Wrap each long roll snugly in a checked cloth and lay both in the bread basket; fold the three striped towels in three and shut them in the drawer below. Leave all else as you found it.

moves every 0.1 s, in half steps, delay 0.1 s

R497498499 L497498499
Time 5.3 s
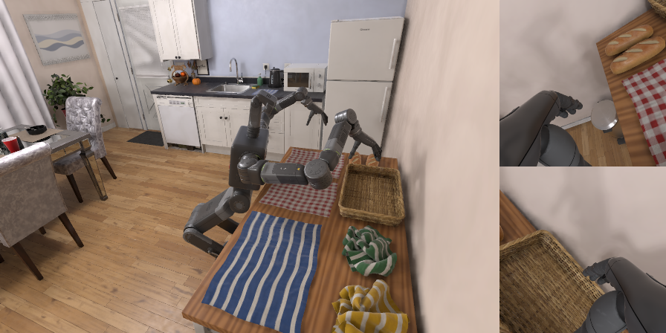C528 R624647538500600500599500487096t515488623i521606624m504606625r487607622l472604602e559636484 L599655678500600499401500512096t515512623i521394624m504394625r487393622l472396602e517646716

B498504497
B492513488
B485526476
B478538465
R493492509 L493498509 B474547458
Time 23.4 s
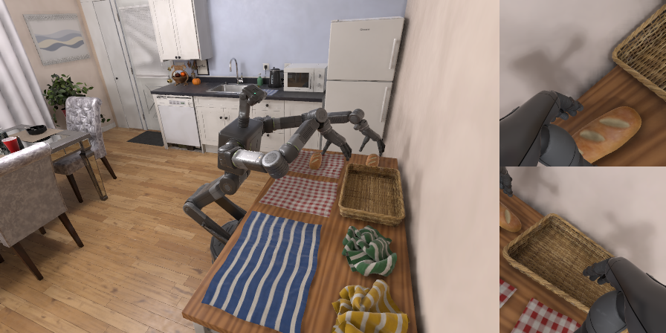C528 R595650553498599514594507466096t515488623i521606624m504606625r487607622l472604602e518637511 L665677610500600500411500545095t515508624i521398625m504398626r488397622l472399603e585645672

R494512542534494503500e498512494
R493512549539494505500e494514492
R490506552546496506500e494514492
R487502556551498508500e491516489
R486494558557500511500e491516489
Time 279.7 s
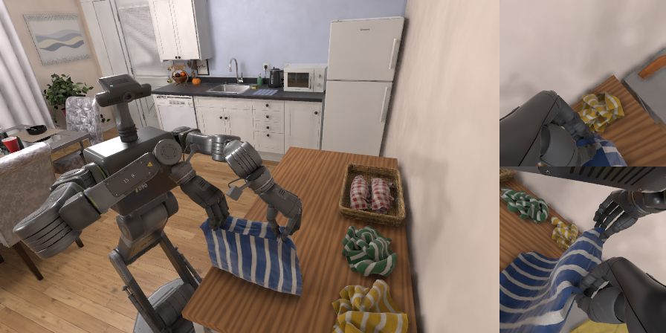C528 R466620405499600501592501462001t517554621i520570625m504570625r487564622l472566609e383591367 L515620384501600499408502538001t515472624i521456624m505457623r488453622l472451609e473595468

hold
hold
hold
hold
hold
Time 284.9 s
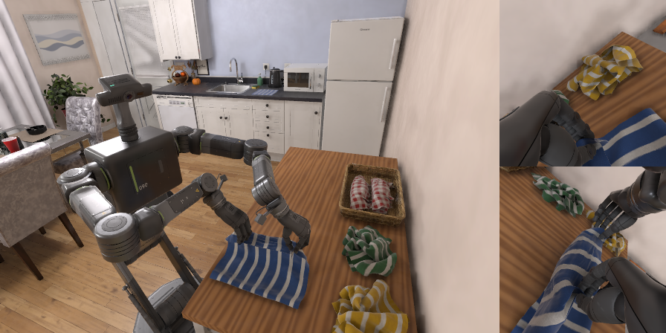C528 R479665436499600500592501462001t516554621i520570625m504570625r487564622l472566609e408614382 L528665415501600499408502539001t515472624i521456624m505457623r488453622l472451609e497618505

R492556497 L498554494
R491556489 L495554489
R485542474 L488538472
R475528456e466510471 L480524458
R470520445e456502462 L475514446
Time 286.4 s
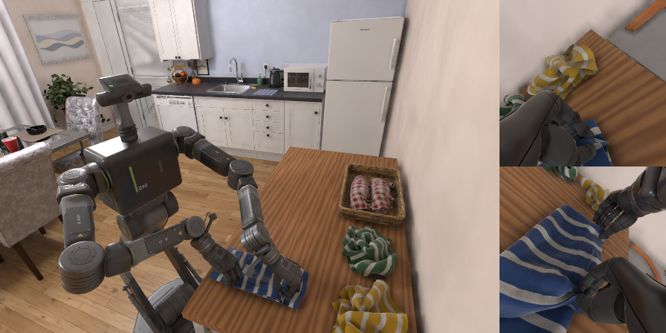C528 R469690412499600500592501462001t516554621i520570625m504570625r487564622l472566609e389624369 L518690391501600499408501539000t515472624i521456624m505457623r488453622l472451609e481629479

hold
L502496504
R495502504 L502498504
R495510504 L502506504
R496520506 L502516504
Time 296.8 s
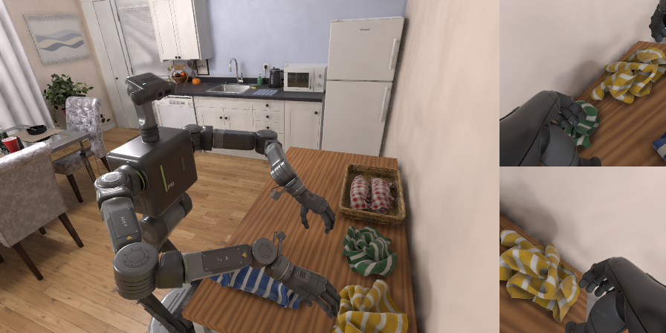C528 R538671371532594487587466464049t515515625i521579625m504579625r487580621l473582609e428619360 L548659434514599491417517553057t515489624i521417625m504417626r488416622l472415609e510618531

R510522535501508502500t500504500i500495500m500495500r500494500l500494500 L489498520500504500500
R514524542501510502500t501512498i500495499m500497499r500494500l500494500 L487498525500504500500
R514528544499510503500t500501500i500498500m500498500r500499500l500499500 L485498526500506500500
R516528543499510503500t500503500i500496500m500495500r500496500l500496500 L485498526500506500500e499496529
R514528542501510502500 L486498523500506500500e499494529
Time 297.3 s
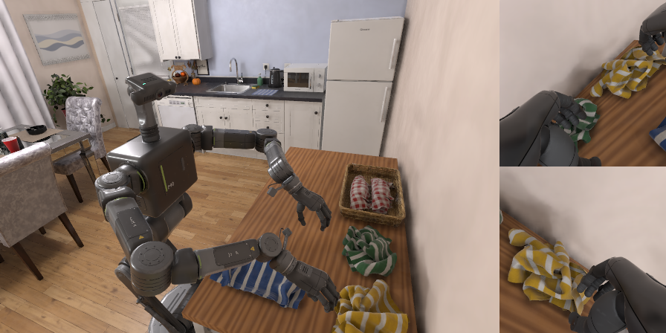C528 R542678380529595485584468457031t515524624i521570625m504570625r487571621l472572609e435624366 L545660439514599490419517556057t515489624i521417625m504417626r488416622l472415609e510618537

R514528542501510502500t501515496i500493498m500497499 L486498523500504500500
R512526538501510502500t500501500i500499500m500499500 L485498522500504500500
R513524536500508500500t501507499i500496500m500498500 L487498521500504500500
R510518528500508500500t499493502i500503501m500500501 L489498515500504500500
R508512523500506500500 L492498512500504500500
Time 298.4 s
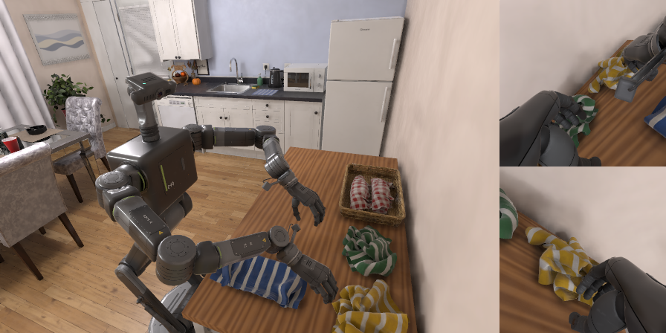C528 R546686390526595483580469449027t515526624i521568625m504567626r487569621l472570609e444629375 L542660444514599490422517560057t515489624i521417625m504417626r488416622l472415609e509618544

hold
R499496498
R498496496
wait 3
R501502502502500504500
R504506500505500507500
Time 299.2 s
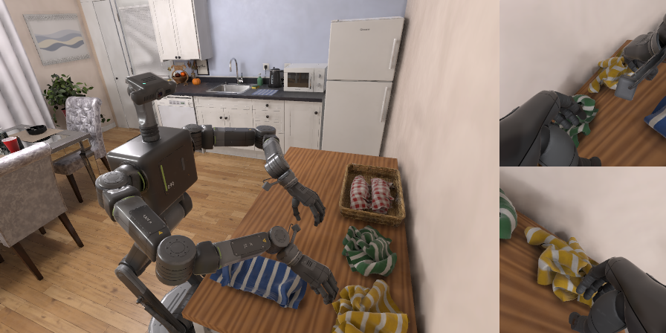C528 R546686390526595484581470449027t515526624i521568625m504567626r487569621l472570609e444628375 L542660444514599490422517560057t515489624i521417625m504417626r488416622l472415609e509618544

R511510500507500510500
R512514497507500510500
R512516497507500512500
R510516498507500512500 L496498502
R507516497507500510500
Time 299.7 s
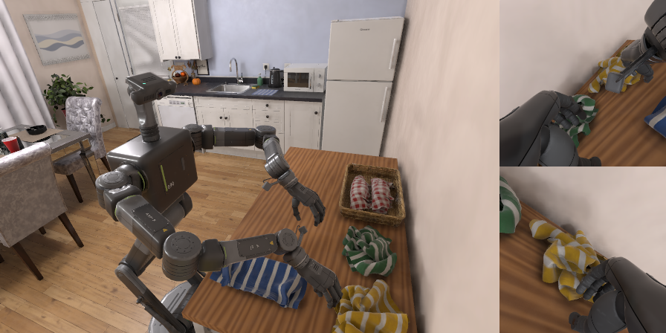C528 R549690389516598490583481447027t515526624i521568625m504567626r487569621l472570609e448629380 L542660444514599490422517560057t515489624i521417625m504417626r488416622l472415609e509618544

R504518498
R503520497
R503518497500500500500
R507510495
R510502493
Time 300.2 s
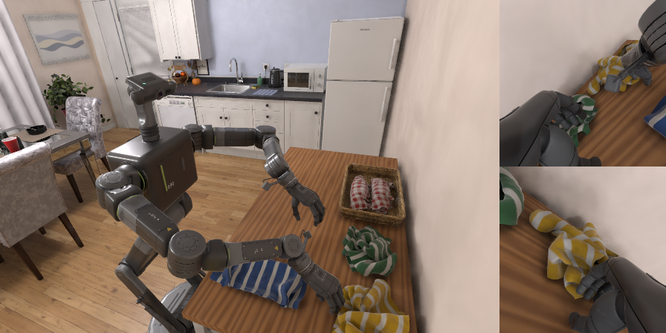C528 R550695389513599492583484447027t515526624i521568625m504567626r487569621l472570609e449631383 L542660444514599490422517560057t515489624i521417625m504417626r488416622l472415609e509618544

R513500490500500500500
R513500490
R509502496
R506502498
R501502497
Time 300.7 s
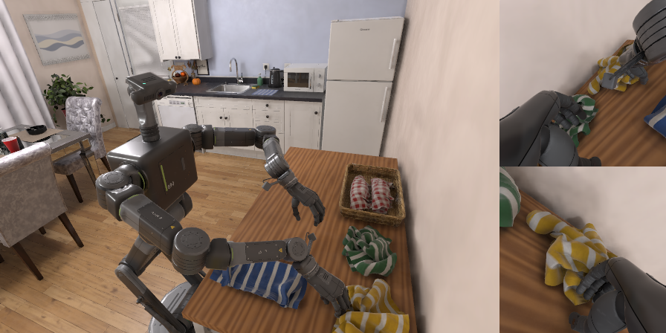C528 R553695387513599492584484447027t515526624i521568625m504567626r487568621l472570609e451631386 L542660445514599490422517560057t515489624i521417625m504417626r488416622l472415609e509618544

hold
hold
hold
R498502501501500502500t500503500i500498500m500497500r500498500l500497500
Rt500505500i500495500m500494500r500496500l500495500
R497502499502500504500r500496500l500495500
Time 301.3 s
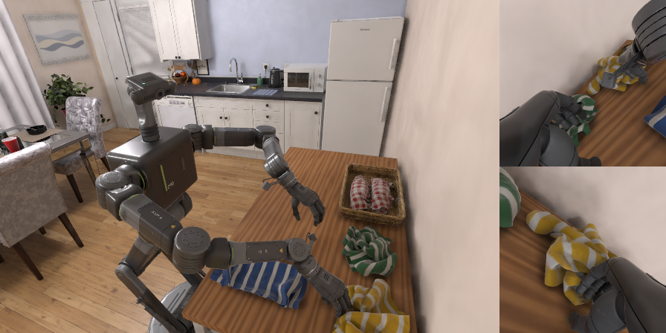C528 R554695387512599492584485447023t515527624i521566625m504565626r487567621l472568609e452631386 L542660445514599490422517560057t515489624i521417625m504417626r488416622l472415609e509618544

R497502499502500504500t500505500i500495500m500494500r500496500l500495500
R499502498502500504500t500504500i500495500m500494500r500496500l500495500
R499500498503500503500t500504500i500495500m500494500r500496500l500494500
R499502498t500505500i500495500m500494500r500496500l500494500
R499502498502500504500t500505500i500495500m500494500r500496500l500494500
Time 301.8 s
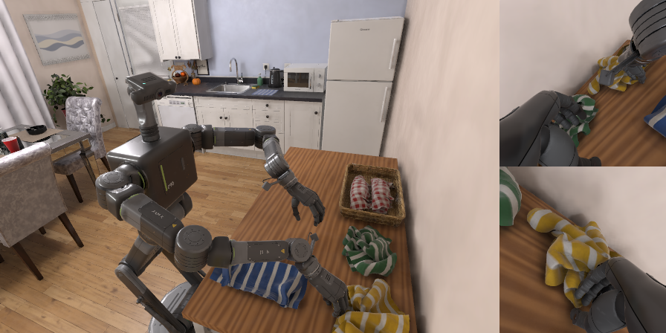C528 R554696387510599494584489447009t515533624i521559626m504555626r487560621l472559609e452631387 L542660445514599490422517560057t515489624i521417625m504417626r488416622l472415609e509618544

R498502501502500504500t500505500i500494500m500494500r500496500l500494500
R499502498502502504500t500506500i500494500m500494500r500496500l500494500
R501502497502500504500t500506500i500494500m500495500r500495500l501494500
R503502497502500504500t500506500i500493499r500495500l501495500
R505502496502500504500t500508499i500493498m500498499r500495500
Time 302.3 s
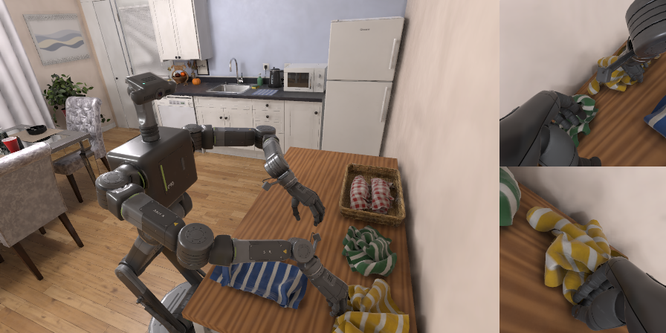C528 R554696386506600496584493447000t514538625i521552626m504548626r487553621l472550610e454631390 L542660445514599490422517560057t515489624i521417625m504417626r488416622l472415609e509618544

R504504494503500503500t501509499r500495500
Rt501509498m500498499r500495500
Rt502517494i499491497m500496498
R497504499t503525490i498487495m500494497
Rt504527489i498486494
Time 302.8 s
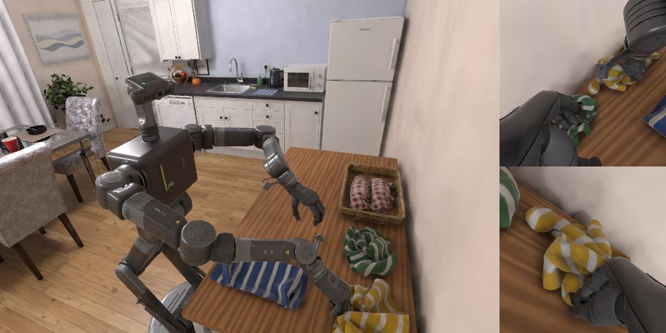C528 R555696386505600498585495447000t513539625i521551626m503545625r487547621l473549610e455631392 L542660445514599490422517560057t515489624i521417625m504417626r488416622l472415609e509618544

Rt504526489m501495497
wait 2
Ri499485494
hold
R494494501
R490480502
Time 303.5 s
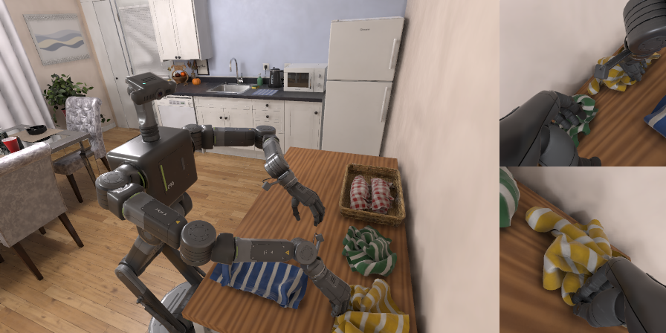C528 R555696386505600498585495447000t514540625i522551626m504546625r487547621l473549610e455631391 L542660445514599490422517560057t515489624i521417625m504417626r488416622l472415609e509618544

R488468503
R487462505e495476478
R485464506
R485464506
R488474503
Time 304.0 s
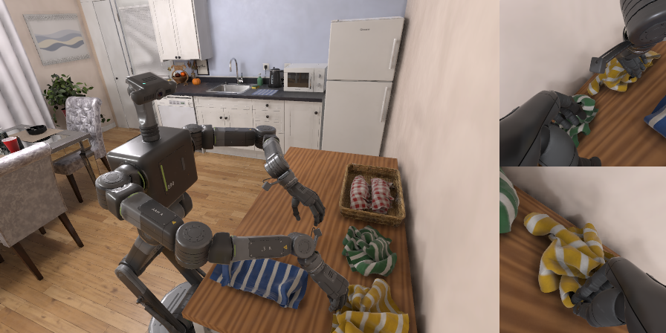C528 R553689387505600497585494447000t514541625i522551626m504546625r487547621l473549610e452626385 L542659444514599490422517560057t515489624i521417625m504417626r488416622l472415609e509618544

hold
hold
hold
R502478499 L497490508496500502500t500504500i500497500m500496500r500496500l500496500
R507456495502500499500 L494482516493498505500t500508500i500492500m500492500r500492500l501495499
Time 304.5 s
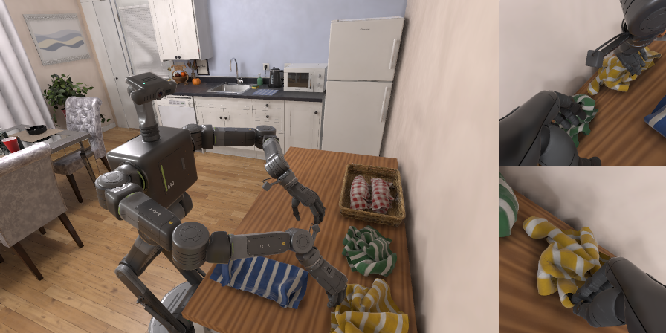C528 R552686387505600497585495447000t514541625i522551626m504546625r487547621l473549610e452625384 L542659445513599489422517560059t515490624i521416625m504416626r488416622l472413609e509618544

R512432493503498497500 L491474525488498507500i500493500r500493500l501496499
R514422492504498494500 L490468528486498508500l500497499
R513412490504498494500 L491466530485496511500
R512412493504496494500 L491466530485496511500
R510412493504496494500e505456496 L490470528485498511500l500498499
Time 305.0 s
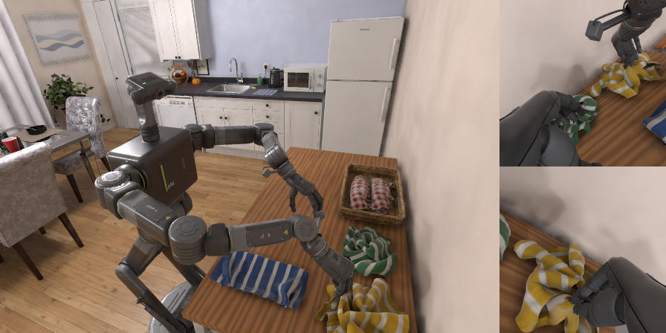C528 R556667385509600501585493448000t514541625i522551626m504546625r487547621l473549610e452617383 L540652451506597478419518555072t515497624i521410625m504409626r487409622l472408608e507617554

R507414495504498494500e500460496 L489470526487498510500
R502414495504498494500e499460494 L491470525485498511500
R499414498506494493500 L493470525485498511500
R497414499507492491500 L493474525486498513500
R496412500509492490500 L492472523486498513500
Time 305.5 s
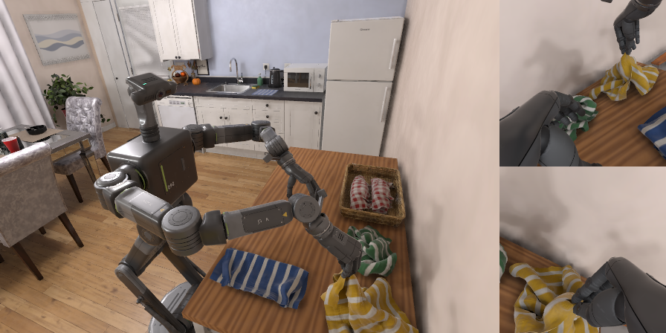C528 R558646384514599505587490451000t514541625i522551626m504546625r487547621l473549610e451608380 L538645457498594466416517552073t515497624i521410625m504409626r487409622l473410609e504617564

R496412500509492490500 L492474523484498513500e487492530
R494412501509492490500 L494474522484498513500
R494412502509492490500 L493474520485500515500
R494414502509492490500 L493476520485500515500
R494412502509492490500 L493476520484498513500
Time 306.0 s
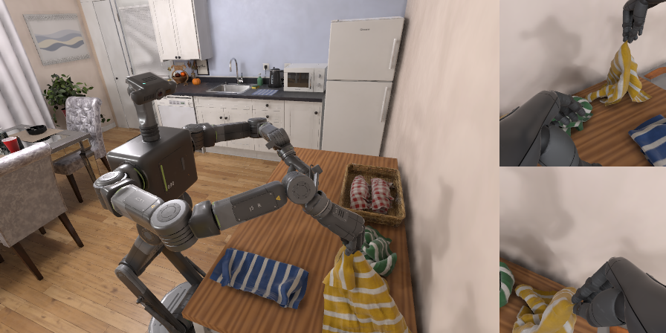C528 R557625385522597514589486457000t514541625i522550626m504546625r487547621l473549610e448601377 L536639462487588453414513549073t515497624i521410625m504409626r487409622l473410609e500616572

R494412502508492488500 L493476520484498513500
R495412504508492488500 L493476518484500513500
R494414502509492490500e499468507 L494476516486500513500
R495414504509492490500e498466510 L494476516486498513500
R494414502508492488500e499466509 L496476515484498513500
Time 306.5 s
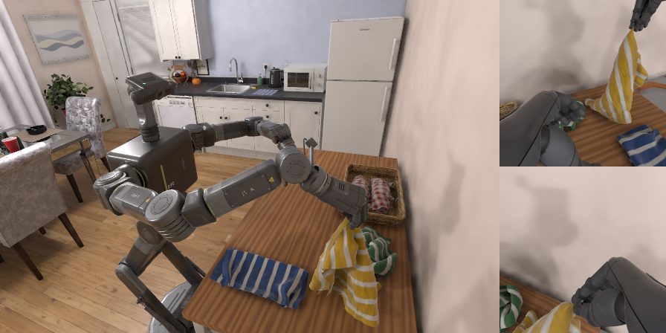C528 R557604386530593522590481462000t513541625i522550626m504546625r487547621l473549610e448593378 L535633466478579442412510546073t515497624i521410625m504409626r487409622l473410609e497616578

R493414505510494487500e498470510 L493476514484498513500
R492414506510496487500 L493478514486498513500
R490414507512496486500 L493478514485498511500
R490414507512496486500 L495476513483496512500
R488416507512496486500 L494476511483496512500
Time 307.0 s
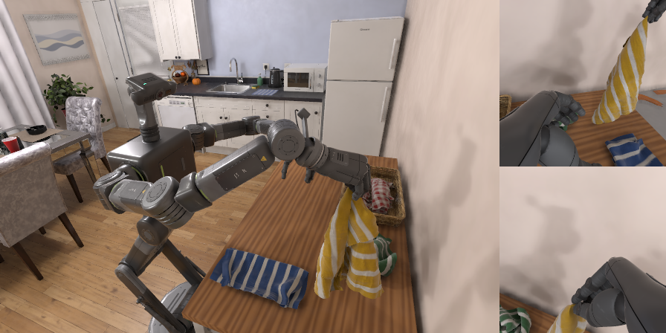C528 R556582388538587532589474464000t513541625i522550626m504546625r487547621l473549610e447586380 L534628469472567431410506543073t515497624i521410625m504409626r487409622l473410609e493617583

R489416509510496487500 L494476511485498511500
R487414510510494487500 L494478511485498511500
R487414510512494486500 L494478511483498512500
R485414511512496486500 L494478511483496512500
R485418511512496486500 L493478509485496511500
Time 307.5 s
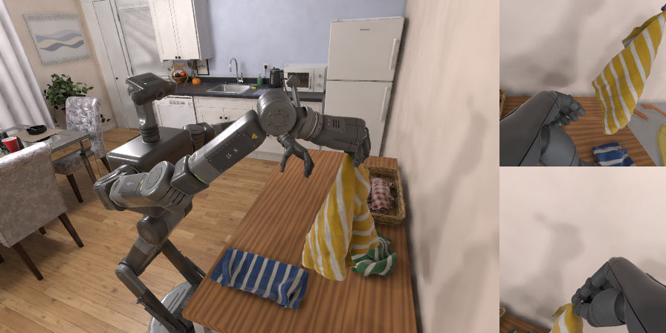C528 R554561391546579541588467465000t513541625i522550626m504546625r487547621l473549610e447578385 L533622472468554422408503540073t515497624i521410625m504409626r487409622l473410609e490617587

R485422511510496487500 L494480507487498510500
R486430508509496490500 L493480505487498510500
R488444507508498492500 L495484504489498509500
R490456507506498493500 L495488504492498506500
R493474503 L496492502
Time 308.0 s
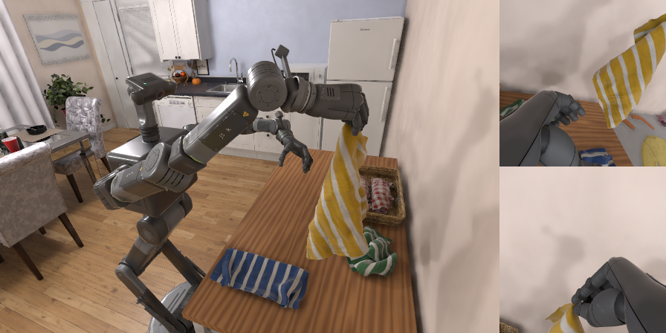C528 R552545394551572548586463465000t513541625i522550626m504546625r487547621l473549610e447569392 L532618474466543416407500538073t515497624i521409625m504409626r487409622l473410609e487618589

L497496499498500501500
hold
L497498497
hold
hold
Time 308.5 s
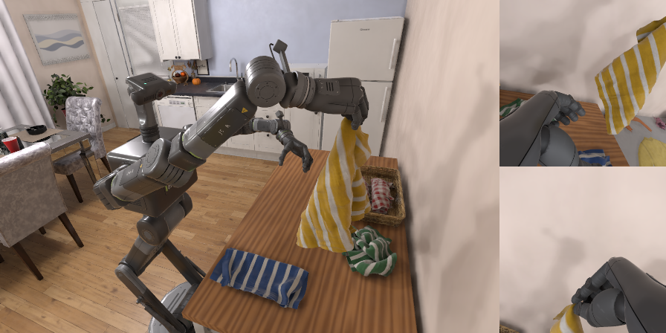C528 R552544394551571548586462465000t513541625i522550626m504546625r487547621l473549610e447569393 L532617473466542416407500538073t515497624i521410625m504409626r487409622l473410609e487618589

hold
R492498497 L495496498
L494496496
hold
hold
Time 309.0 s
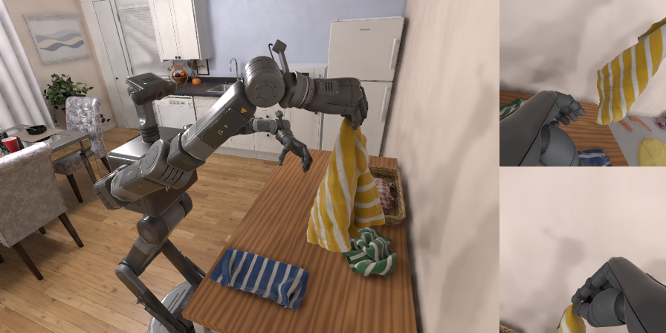C528 R552544394551571548586462465000t513541625i522550626m504546625r487547621l473549610e447569392 L532617473466542416407500538073t515497624i521409625m504409626r487409622l473410609e487618589

hold
hold
hold
hold
hold
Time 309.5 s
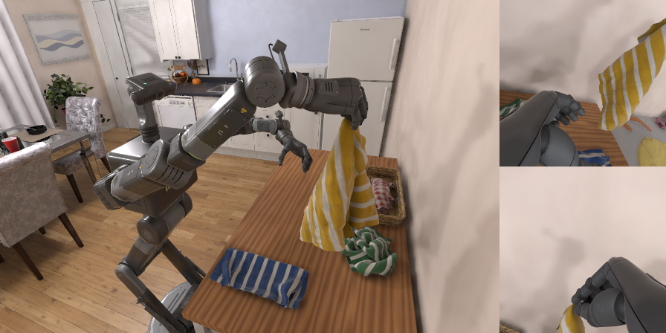C528 R552544394551571548586462465000t513541625i522550626m504546625r487547621l473549610e447569392 L532617473466542416407500538073t515497624i521410625m504409626r487409622l473410609e487618589

hold
hold
hold
hold
hold
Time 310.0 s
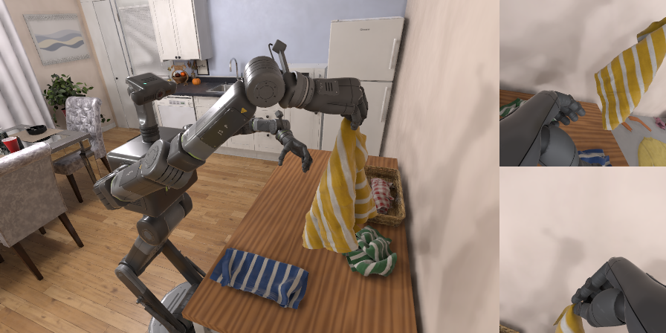C528 R552544394551571548586462465000t513541625i522550626m504546625r487547621l473549610e447569392 L532617473466542416407500538073t515497624i521409625m504409626r487409622l473410609e487618589

hold
hold
hold
hold
hold
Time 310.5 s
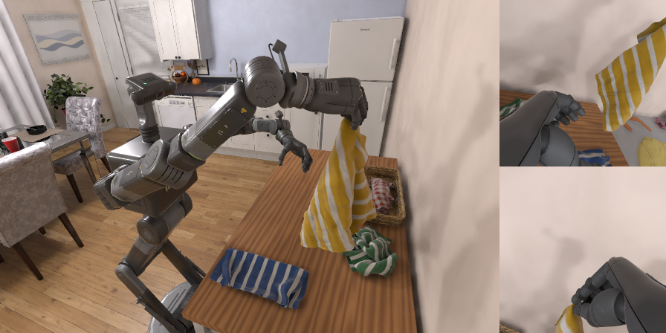C528 R552544394551571548586462465000t513541625i522550626m504546625r487547621l473549610e447569392 L532617473466542416407500538073t515497624i521409625m504409626r487409622l473410609e487618589

hold
hold
hold
hold
hold
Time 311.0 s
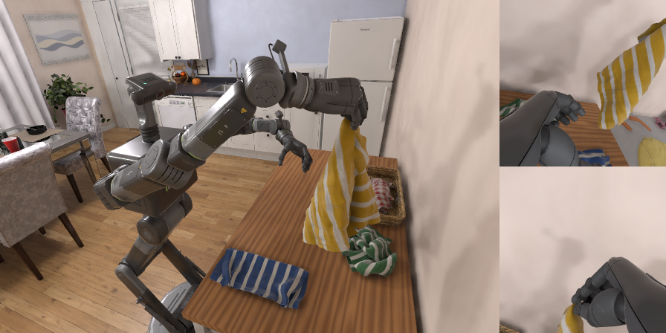C528 R552544394551571548586462465000t513541625i522550626m504546625r487547621l473549610e447569392 L532617473466542416407500538073t515497624i521410625m504409626r487409622l473410609e487618589

hold
hold
hold
hold
hold
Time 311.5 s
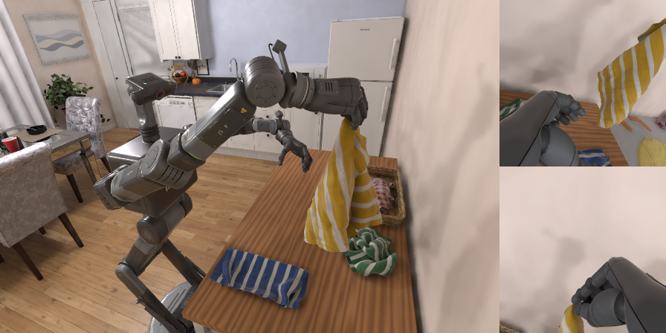C528 R552544394551571548586462465000t513541625i522550626m504546625r487547621l473549610e447569392 L532617473466542416407500538073t515497624i521410625m504409626r487409622l473410609e487618589

hold
hold
hold
hold
hold
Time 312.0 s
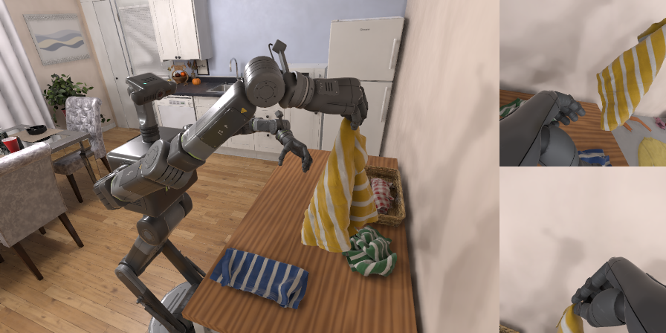C528 R552544394551571548586462465000t513541625i522550626m504546625r487547621l473549610e447569392 L532617473466542416407500538073t515497624i521409625m504409626r487409622l473410609e487618589

hold
hold
hold
hold
hold
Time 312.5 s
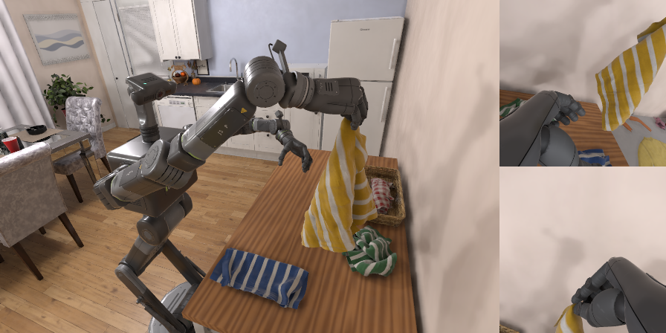C528 R552544394551571548586462465000t513541625i522550626m504546625r487547621l473549610e447569392 L532617473466542416407500538073t515497624i521409625m504409626r487409622l473410609e487618589

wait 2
R484498504500494500500 L494494507
R470498511500488500500e487514464 L489492515
R457498516501480497500e481520451 L485488526498500501500
R449498518501476497500 L480486530496500502500
R444500522501472497500 L480486535
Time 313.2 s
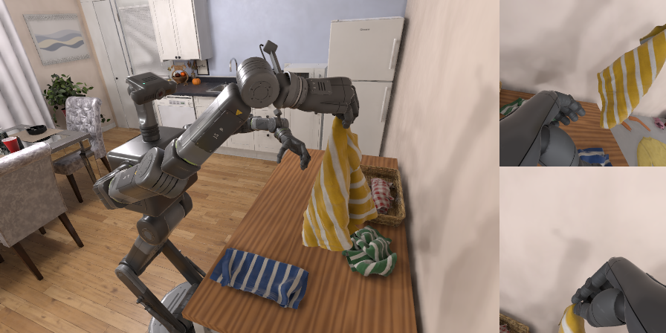C528 R545545397546571554589462475000t513541625i522550625m504546625r487547621l473549610e443573384 L530616478466541416407500538073t515497624i521409625m504409626r487409622l473410609e484617593

R445496524501472497500 L480484535496500502500
R446498525499472498500 L482486534
R447498523499472498500 L482486534496500502500
R447500523499472498500 L482486534
R447498523502472499500 L482486534498500501500
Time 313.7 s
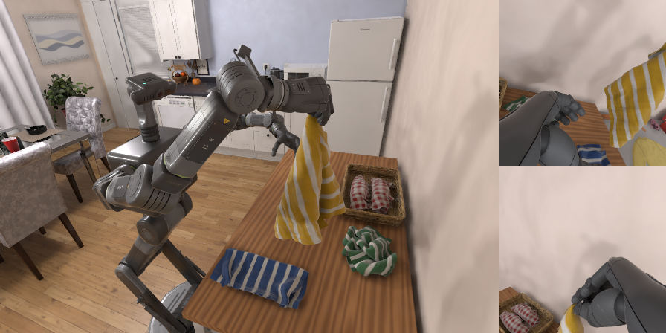C528 R532544404533570563592460497000t513541625i522549625m504546625r487547621l473549610e441578377 L526613487465538414407500537073t515497624i521409625m504409626r487409622l473410609e476614600

R447498523502472499500 L480484535498502501500
R447498523501472497500 L480486535496502502500
R447498525499472498500 L480486535
R447498525499474498500 L482486534496500502500
R450498521499476498500 L483486531
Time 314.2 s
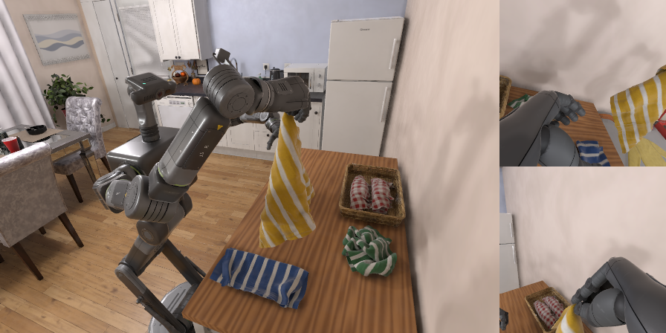C528 R519545410519570569589459518000t513541625i522549625m504546625r487547621l473549610e440582374 L522609495465536414407500538073t515497624i521409625m504409626r487409622l473410609e467610605

R454498520502478499500 L484488529498500501500
R463498516502480499500 L485488522
R472498510500484500500e497500497 L489492515498500501500
R483498505 L494494507
R492498501
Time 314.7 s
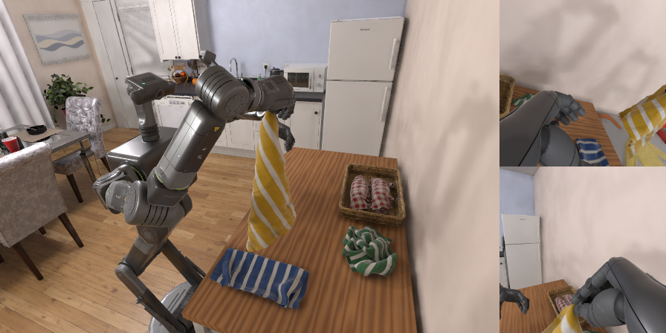C528 R511544414509570571585458531000t512541625i522549625m504547625r487547621l473549610e439583373 L519607501465534413407500538073t515497624i521409625m504409626r487409622l473410609e461606608

L497498499
hold
hold
hold
hold
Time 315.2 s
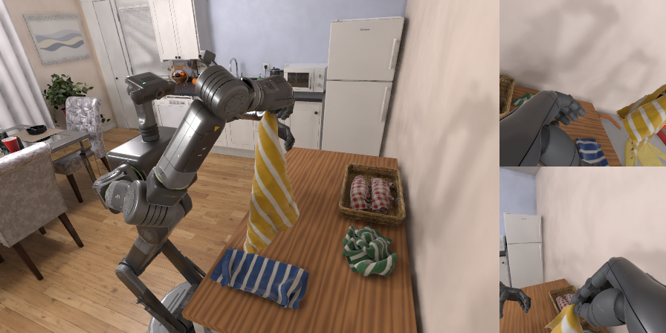C528 R511545414509570571585458531000t512541625i522549625m504547625r487547621l473549610e439583373 L519607501464534413407500538073t515497624i521409625m504409626r487409622l473410609e461606608

hold
B500501500
B499506500
B498512500
B496518500
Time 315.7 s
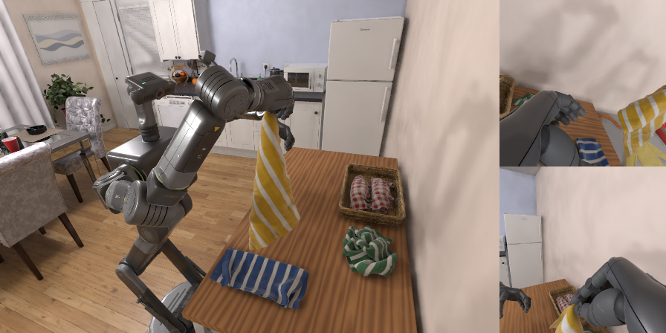C528 R511545415509569571585458530000t512541625i522549625m504547625r487547621l473549610e440583375 L519607502464534413407500538073t515497624i521409625m504409626r487409622l473410609e461606611

B495524500
B494531500
B493536500
B492540500
B491545499
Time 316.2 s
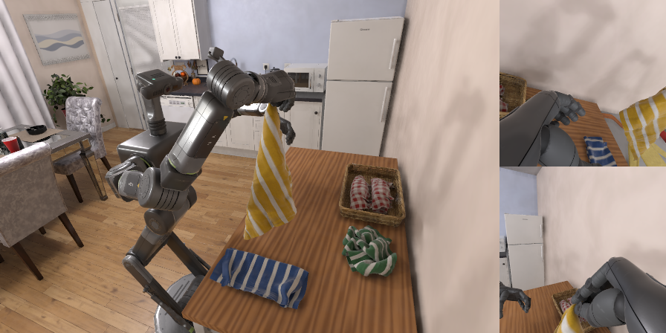C528 R514545433509570571585458531000t512541625i522549625m504547625r487547621l473549610e443583393 L523607520464534413407500538073t515497624i521409625m504409626r487409622l473410609e465606628

B490550499
B489554500
B488556500
B488558500
B488561499
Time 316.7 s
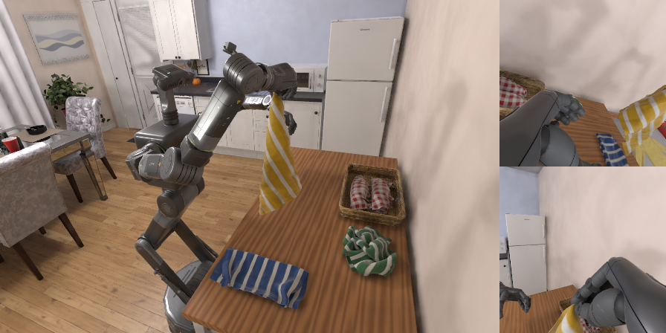C528 R520545463509570571586458530000t512541625i522549625m504547625r487547621l473549610e448583422 L529607549464534413407500538073t515497624i521409625m504409626r487409622l473410609e470606657

B488563500
B487564500
B487564500
B487563499
B488562499
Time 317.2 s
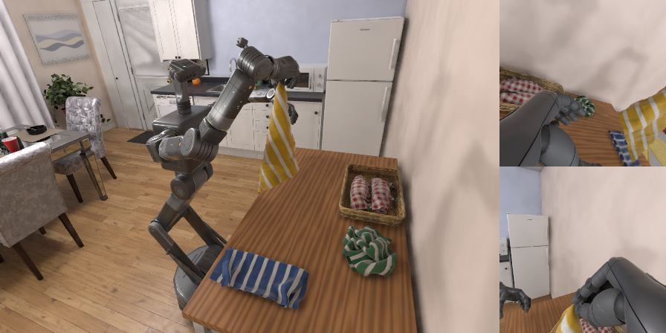C528 R527544497509570571586458530000t512541625i522549625m504547625r487547621l473549610e455583456 L535607584464534413408500538073t515497624i521409625m504409626r487409622l473410609e477606691

B488560500
B488557500
B489555500
B490552499
B490548500
